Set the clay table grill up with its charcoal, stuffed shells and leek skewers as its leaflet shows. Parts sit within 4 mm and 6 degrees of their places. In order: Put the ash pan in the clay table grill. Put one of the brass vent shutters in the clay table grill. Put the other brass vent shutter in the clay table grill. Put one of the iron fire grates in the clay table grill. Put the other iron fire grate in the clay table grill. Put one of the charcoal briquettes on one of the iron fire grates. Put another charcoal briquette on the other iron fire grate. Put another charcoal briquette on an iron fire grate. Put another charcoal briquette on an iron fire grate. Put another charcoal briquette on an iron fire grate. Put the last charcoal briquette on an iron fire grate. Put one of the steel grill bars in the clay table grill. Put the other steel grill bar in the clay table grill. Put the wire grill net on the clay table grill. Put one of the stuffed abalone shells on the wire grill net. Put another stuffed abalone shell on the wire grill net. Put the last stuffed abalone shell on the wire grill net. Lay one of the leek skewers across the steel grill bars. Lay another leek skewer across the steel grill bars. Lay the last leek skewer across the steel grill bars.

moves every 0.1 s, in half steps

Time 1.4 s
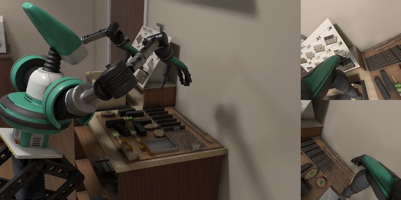C520 R528608606499600500581501559096t515488623i521606624m504606625r487607622l472604602e478576514 L481613686500600500419500441096t515512623i521394624m504394625r487393622l472396602e393597712

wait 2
Ri501500500r500489501l500498501
Ri502500500m501500500r500458494l502476507
Ri502500500m502500500r502437467l506446496
Rm502500500r503451448l507440468
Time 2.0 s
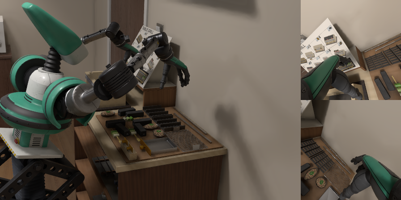C520 R528608606499600500581501559096t515488623i523605624m505606625r487575620l473588608e478576514 L481613686500600500419500441096t515512623i521394624m504394625r487393622l472396602e393597712

Rl505463455
Rl501490466
Rl500500486
Ri500498501r500500495l500501494
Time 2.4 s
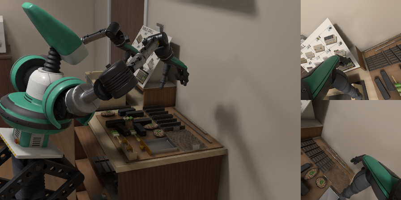C520 R528608606499600500581501559096t515488623i523606624m506606625r490540571l478538564e478576514 L481613686500600500419500441096t515512623i521394624m504394625r487393622l472396602e393597712

Rt500506501i500491501m500494500 L490500506
Rt500511501i500486501m500488500 L475500514
Rt500512501i501488500m500488500 L447498530
Rt500513500i501490500m500488500 L420498547
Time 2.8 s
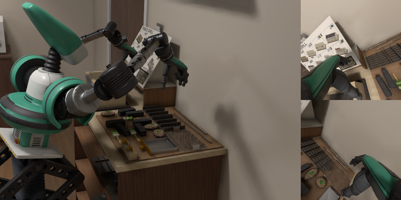C520 R528608606499600500581501559080t515498624i523592626m506595625r490540566l479539560e478576514 L477613689500600500419500441096t515512623i521394624m504394625r487393622l472396602e388599714

Rt500512500i500489500m500488500 L399498560
Rt500513500i500489500m500488500 L388500564
Rt500512500i500489500m500488500 L387498567e374520508
Rt500511500i500495500m500489500 L385500568
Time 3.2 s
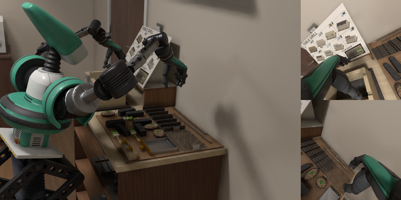C520 R528608606499600500581501559050t515514624i524578626m506580625r490540566l479539560e478576514 L456613701500600500419500441096t515512623i521394624m504394625r487393622l472396602e366604718

Rt500503500i500495500m500495500 L387498567
Rt500502500m500497500 L384500566
Rt500501500m500498500 L387498567
Rt501512498i499494499m500493498r500501498l500500498 L387498567
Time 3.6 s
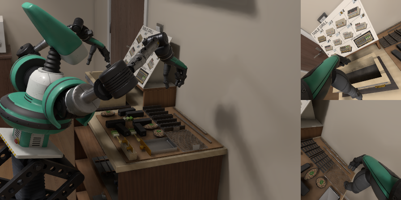C520 R528608606499600500581501559040t515518624i524573626m506574625r490540566l479539560e478576514 L433613714500600500419500441096t515512623i521394624m504394625r487393622l472396602e341609713

Rt500502500i500498500m500499500r500501500l501500500 L387498567
Ri500501500 L385500568
Rm500503501r500500501l500500501 L385500568e421522443
L386498565e435522446
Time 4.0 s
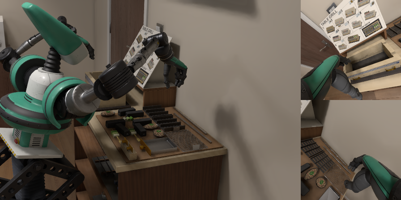C520 R528608606499600500581501559036t515521624i524572625m506573625r490541566l479539560e478576514 L410613728500600500419500441096t515512623i521394624m504394625r487393622l472396602e321613702

L390498564e448522452
L393498562e459516458
L411500551
L438500538
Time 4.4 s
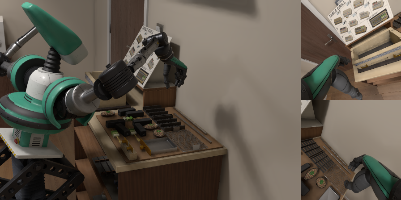C520 R528608606499600500581501559037t515521624i524573625m506573625r490540566l479539560e478576514 L389613740500600499419500441096t515512623i521394624m504394625r487393622l472396602e312617693

L465500520
hold
hold
hold
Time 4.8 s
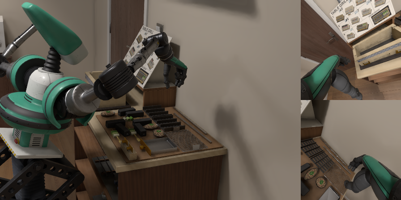C520 R528608606499600500581501559037t515521624i524573625m506573625r490540566l479539560e478576514 L384613742500600500419500441096t515512623i521394624m504394625r487393622l472396602e311617691

L500500500
hold
B498504499
B495510498
B492517497
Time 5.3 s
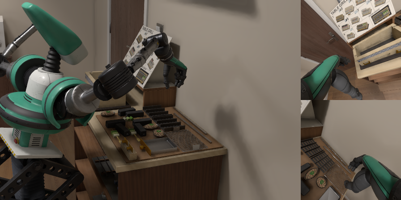C520 R527608606499600500581501558037t515521624i524573625m506573625r490540566l479539560e476576514 L384613743500600500419500441096t515512623i521394624m504394625r487393622l472396602e310617692

R493494503 B489524497
B486530496
B483536495
B482540493
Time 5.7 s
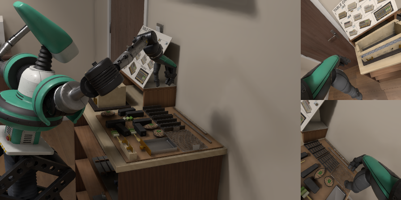C520 R516608611499600500582501558037t515521624i524573625m506573625r490540566l479539560e465576519 L374613749500600500418500442096t515512623i521394624m504394625r487393622l472396602e300617699

B480545493
B478548492
B476551493
B476551492
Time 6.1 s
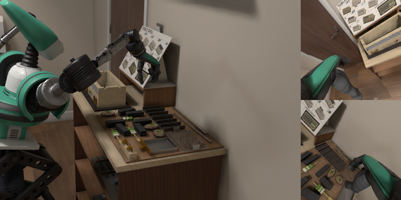C520 R498608619499600500583501556037t515521624i524573625m506573625r490540566l479539560e446576528 L360613760500600500417500444096t515512623i521394624m504394625r487393622l472396602e285617711

B477551492
B477550492
B478548493
B479545493
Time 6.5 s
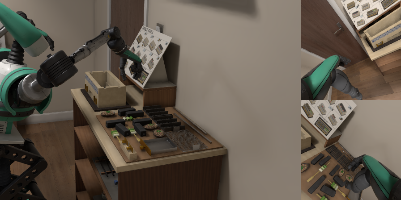C520 R480608627499600500584501554037t515521624i524573625m506573625r490540566l479539560e425576537 L344613771500600500416500446096t515512623i521394624m504394625r487393622l472396602e268617724

B482541494
B483536495
B486530496
L504498499 B489524496
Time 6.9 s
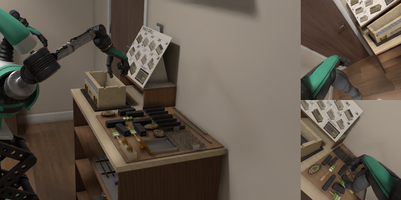C520 R466607634500600500585501553037t515521624i524573625m506573625r490540566l479539560e410576545 L332613780500600499415500447096t515512623i521394624m504394625r487393622l472396602e256617734

B493517497
B495509498
hold
hold
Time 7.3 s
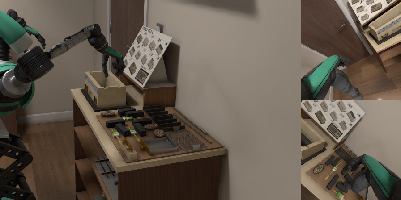C520 R462607636500600500585501552037t515521624i524573625m506573625r490540566l479539560e405576547 L329613783500600499415500447096t515512623i521394624m504394625r487393622l472396602e252617737

hold
hold
hold
hold
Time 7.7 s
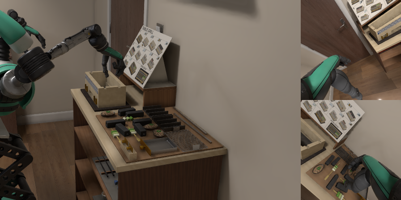C520 R462607636499600500585501552037t515521624i524573625m506573625r490540566l479539560e405576547 L329613783500600500415500447096t515512623i521394624m504394625r487393622l472396602e252617737

hold
hold
hold
hold
R498494501 L498496501e497492497
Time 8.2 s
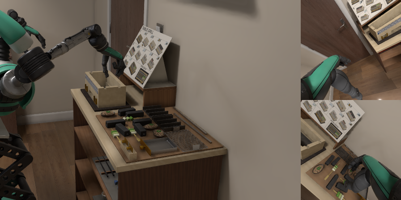C520 R462607635499600500585501552037t515521624i524573625m506573625r490540566l479539560e405576547 L329613782500600500415500447096t515512623i521394624m504394625r487393622l472396602e253617737

R497484499e493482499 L497484499e487472490
R497466497e488462498 L497468497e480446482
R496452495501500497500e485446500 L496454495501500497500e477428481
R497440497e483436500 L497442497e481422484
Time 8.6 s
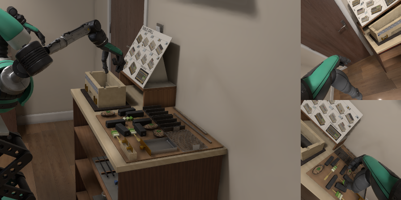C520 R462603635499600500585501552037t515521624i524573625m506573625r490540566l479539560e404569547 L329609782500600500415500447096t515512623i521394624m504394625r487393622l472396602e250608735

R497446499e486438503 L497444499e486426491
R500454500e491442504 L500452500e489434494
R501456502e490442502 L503456501e489438494
R501454502e490442502 L501456502e490438496
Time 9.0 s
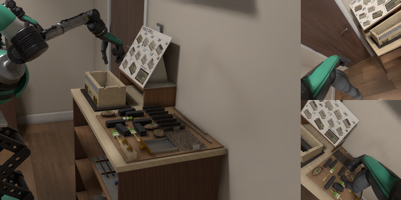C520 R461591635500600500585500552037t515521624i524573625m506573625r490540566l479539560e401557547 L329597782501600500415501448096t515512623i521394624m504394625r487393622l472396602e247594733

R500456500e491442504 L500456500e490438496
R500456500e493444503 L500456500e491438495
R500458500e493444503 L500456500e492438497
R503454501e493444505 L503454501e492438497
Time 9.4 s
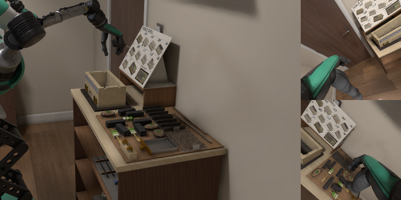C520 R461582635500600500585500552037t515521624i524573625m506573625r490540566l479539560e399545548 L329588782501600500415501447096t515512623i521394624m504394625r487393622l472396602e246582732

R503458501e493446505 L503456501e494438496
R503464501501500502500e498450505 L503464501501500502500e494440496
R503478501e499456503 L503476501e491442493
R503490501e501474502 Le493460492
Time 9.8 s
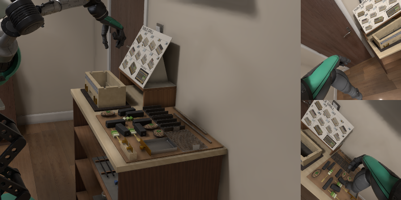C520 R462575635499600500585500552037t515521624i524573625m506573625r490540566l479539560e398535549 L329581782500600500415500447096t515512623i521394624m504394625r487393622l472396602e244570731

Re503494501 L500498500498500501500
hold
R503496501500500500500
hold
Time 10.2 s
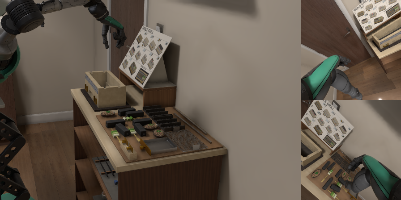C520 R462575635499600500585501552037t515521624i524573625m506573625r490540566l479539560e399534549 L329581782500600499415499448096t515512623i521394624m504394625r487393622l472396602e244568731

hold
R505504485
R516514470499502498500
R532534446501504497500
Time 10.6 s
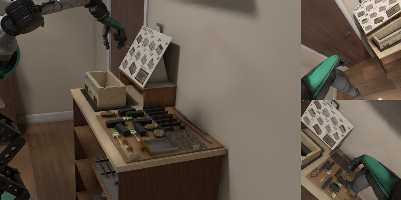C520 R463576633499600500585501552037t515521624i524573625m506573625r490540566l479539560e399536547 L329581782500600499415499447096t515512623i521394624m504394625r487393622l472396602e244568731

R545550430503504497500
R552568419503504497500
R551578417502506495500
R549586422502506495500
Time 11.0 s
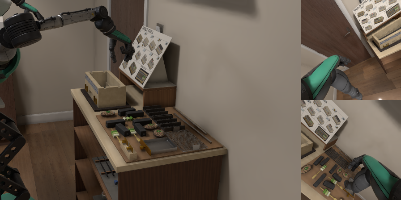C520 R473589618502600502587497549037t515521624i524573625m506573625r490540566l479539560e399548538 L329581782500600499415499447096t515512623i521394624m504394625r487393622l472396602e244568731

R546590426500506496500
R545594428500506496500
R543596431500506496500
R542598433502506495500
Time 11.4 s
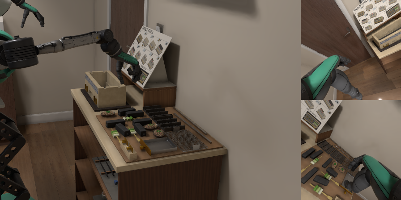C520 R482608604505600503589494546037t515521624i524573625m506573625r490540566l479539560e399565530 L329581782500600499415499447096t515512623i521394624m504394625r487393622l472396602e244568731

R540600434502506495500
R537604438502506495500e489626489
R536606440500506496500e486602497
R535606443500506496500e485570500
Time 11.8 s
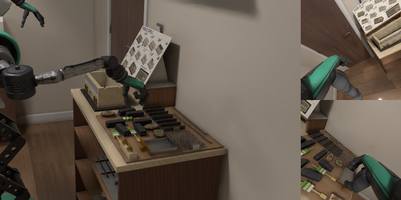C520 R490629591508600504590491542037t515521624i524573625m506573625r490540566l479539560e397588528 L329581782500600499415499447096t515512623i521394624m504394625r487393622l472396602e244568731

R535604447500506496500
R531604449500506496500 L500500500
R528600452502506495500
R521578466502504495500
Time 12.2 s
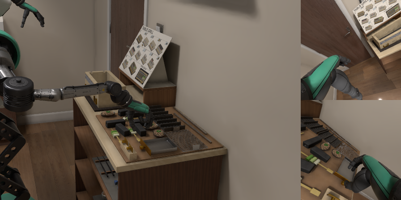C520 R496649581510599505591489539037t515521624i524573625m506573625r490540566l479539560e395598529 L329581782500600499415499447096t515512623i521394624m504394625r487393622l472396602e244568731

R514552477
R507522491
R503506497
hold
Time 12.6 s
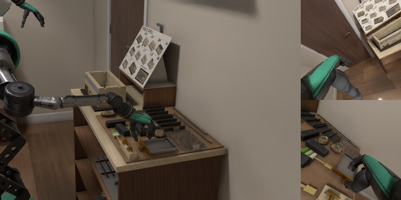C520 R498656579512599505592487538037t515521624i524573625m506573625r490540566l479539560e395602530 L329581782500600499415499447096t515512623i521394624m504394625r487393622l472396602e244568731

hold
hold
R494506490500502500500
R491516482
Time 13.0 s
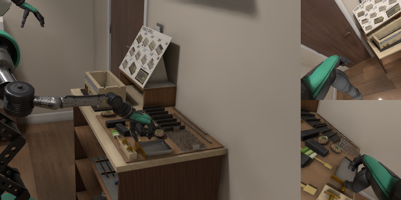C520 R498657578512599505592487538037t515521624i524573625m506573625r490540566l479539560e395601529 L329581782500600499415499447096t515512623i521394624m504394625r487393622l472396602e244568731

R491526482
R498528490
R506522498
R512512504
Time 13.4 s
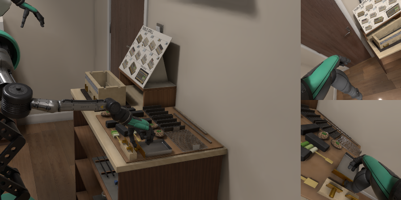C520 R497661576512599505592487537038t515520624i524573625m506573625r490540566l479539560e394603529 L329580782500600499415499447096t515512623i521394624m504394625r487393622l472396602e244568731

R517508506500502500500
R523508508
R520508507
R513508506t500502500
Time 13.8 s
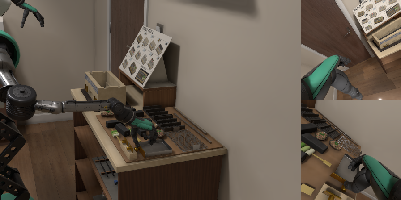C520 R500662577512599505592487536038t515519624i524573625m506573625r490540566l479539560e396606533 L329581782500600499415499447096t515512623i521394624m504394625r487393622l472396602e244568731

R502502499
R493502499
R493502499
hold
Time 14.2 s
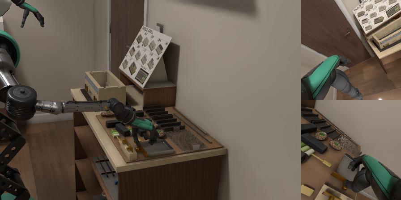C520 R500662577512599505592487537035t515523624i524573625m506573625r490540566l479539560e396606532 L329581782500600499415499447096t515512623i521394624m504394625r487393622l472396602e244568731

hold
R498500494500498500500t500499500i500497500m500497500
R496498489t500504499m500497499r500500499l500500499
R496496489t501512498i499494499m500494498r500500497l501500498
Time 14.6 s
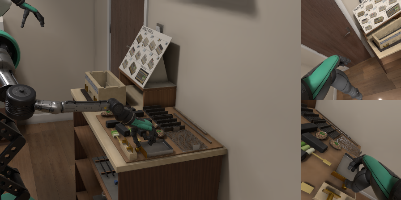C520 R500662576512599505592487537030t515525624i524570625m506570625r490540566l478539559e395605532 L329581782500600499415499447096t515512623i521394624m504394625r487393622l472396602e244568731

R498496494t501520495i499491498m500491497l501500497
R504498500t500496501i500501500m500501501r500500501l500500501
R510500504t499488502
R517502506
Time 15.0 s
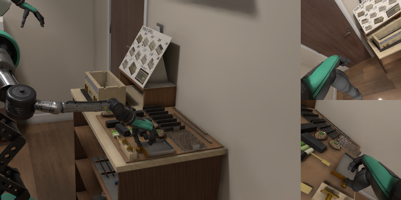C520 R501662576512599505592487537029t515525624i523569625m506569625r490540566l478539559e396605532 L329581782500600499415499447096t515512623i521394624m504394625r487393622l472396602e244568731

R522502506
R523500508
R521498509
R508494503t500501500
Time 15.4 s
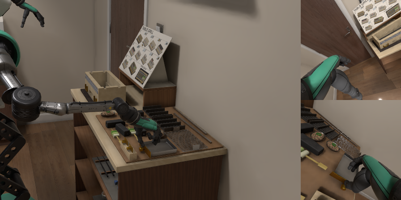C520 R505662578512599505592487537033t515521624i523570625m506570625r490540566l478539560e399608536 L329581782500600499415499447096t515512623i521394624m504394625r487393622l472396602e244568731

R495486498
R476480488t500502500
R467478487e478452461
R473484491
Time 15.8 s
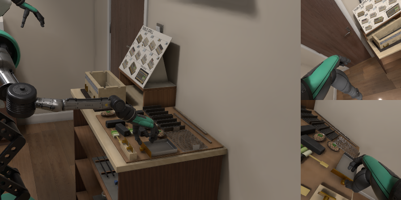C520 R500658575512599505592487537032t515523624i523570625m506570625r490540566l478539560e396603531 L329580782500600499415499447096t515512623i521394624m504394625r487393622l472396602e244568731

hold
hold
hold
hold
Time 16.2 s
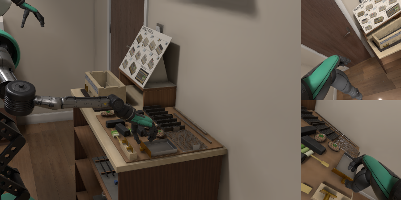C520 R500658576512599505592487537031t515523624i523570625m506570625r490540566l478539560e396601530 L329581782500600499415499447096t515512623i521394624m504394625r487393622l472396602e244568731

R496514495501498502500t500497500i500503500m500503500
R495528493
R498536494
R502532499
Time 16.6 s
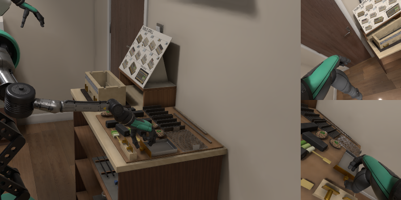C520 R499663575511599506592488538037t515521624i523573625m506573625r490540566l478539560e395603531 L329581782500600499415499447096t515512623i521394624m504394625r487393622l472396602e244568731

R505522502
R510510504
R510502504
hold
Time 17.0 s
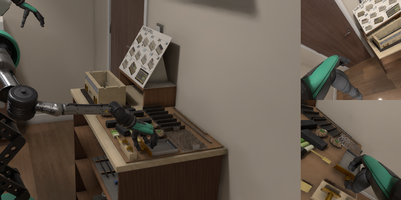C520 R501665575511599506592488538038t515520624i523573625m506573625r490540566l478539560e396606533 L329581782500600499415499447096t515512623i521394624m504394625r487393622l472396602e244568731

R498500501
R493500499
hold
R497498499
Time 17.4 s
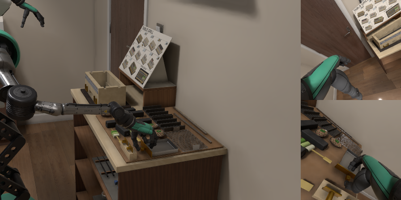C520 R500665575511599506592487538038t515520624i523573625m506573625r490540566l478539560e396606532 L329581782500600499415499447096t515512623i521394624m504394625r487393622l472396602e244568731

hold
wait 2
R497500497500498500500t500503500i500498500m500497500
R495502498t500505500m500498500
R495506498t501514497i500494499m500494498r500500498l501501498
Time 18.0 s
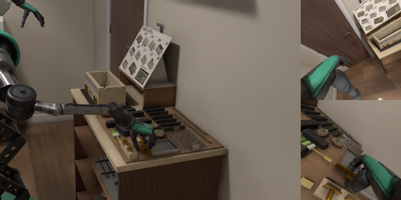C520 R500665575511599506591487539033t515523624i523572625m506571625r490540566l478539560e395605532 L329581782500600499415499447096t515512623i521394624m504394625r487393622l472396602e244568731

R497506497t500502500i500499500m500499500r499500500l501500500
Rt500497501r500500501
Rt500494502r500500501l500500501
hold
Rt500499500
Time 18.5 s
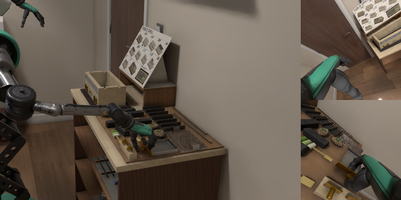C520 R499666575511599506591487539032t515523625i523570625m506570625r490540566l479539560e395605532 L329581782500600499415499447096t515512623i521394624m504394625r487393622l472396602e244568731

hold
Rt500508499i500496500m500495500
Rt500506500
Rt500505500i500496500m501500500
R500500500t500501500i501500500m500499500
Rt500508497i500497499m500495498r500500499l500500499
Rt501515495i499493498m499492497r500500497l500500497
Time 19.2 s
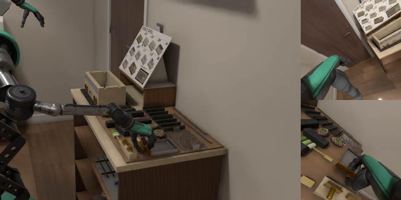C520 R499666575511599506591488539024t515528624i524568625m506567625r490540565l479539559e395605532 L329581782500600499415499447096t515512623i521394624m504394625r487393622l472396602e244568731

Rt502519494i498491497m500491496l501500497
Ri499492498m500491497r500500497
R500494500t502517495r500500497l501501498
R500488500l500500498
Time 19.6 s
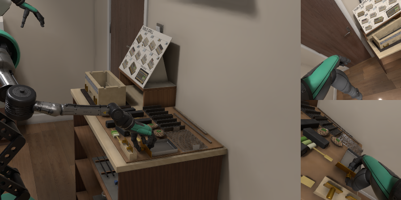C520 R499666575511599506591488539023t515529624i524567625m507567625r490540562l479540556e395605532 L329581782500600499415499447096t515512623i521394624m504394625r487393622l472396602e244568731

R499470503i499492498r500500497l500500498
R498450505l500500498
R492430518501496497500r500501497l500501498
R481422538501494497500
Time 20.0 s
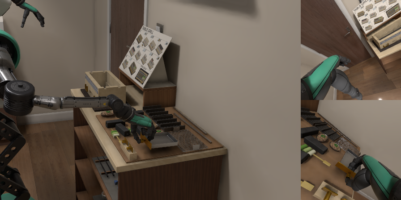C520 R498656577512599506591487540023t515529624i524567625m507567625r490541558l479540553e395600529 L329580782500600499415499447096t515512623i521394624m504394625r487393622l472396602e244568731

R463426564500486500500r500501498l500501498
R444436587500476500500
R427450598500462500500r499501498
R415460601500452500500
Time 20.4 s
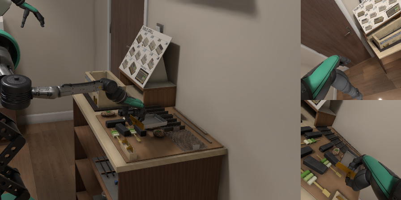C520 R487644594511599508582487556023t516529624i524567625m507567625r490542556l478541551e394594527 L329581782500600499415499447096t515512623i521394624m504394625r487393622l472396602e244568731

R412466598502442499500
R411470594502438499500
R411470590503434501500
R410468588503434501500
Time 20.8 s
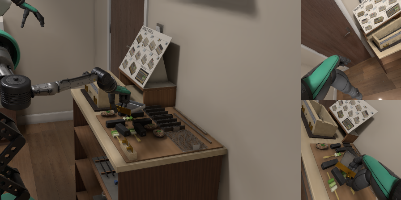C520 R469638612506599512551487585023t515529624i524567625m507567625r490542556l478541551e394594527 L329580782500600499415499447096t515512623i521394624m504394625r487393622l472396602e244568731

R408466588504434500500
R406464589504438500500
R405462590504446500500
R406460594504456500500
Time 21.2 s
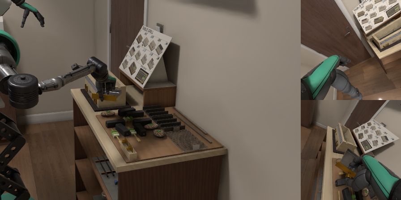C520 R452632628502599514518486597023t515529624i524567625m507567625r490542556l478541551e399595531 L329581782500600499415499447096t515512623i521394624m504394625r487393622l472396602e244568731

R406462598504468500500
R406464600
R406468600503498501500
R407472602503512501500
